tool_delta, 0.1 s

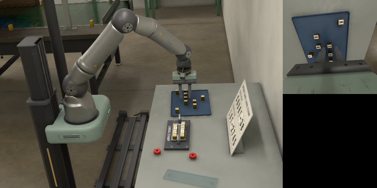R 129 923 1724, 0 100 0, -100 0 8, 30. Base. Camera 977, -4 46 89, 100 9 0

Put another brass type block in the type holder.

R500500505500500500500 B500500500
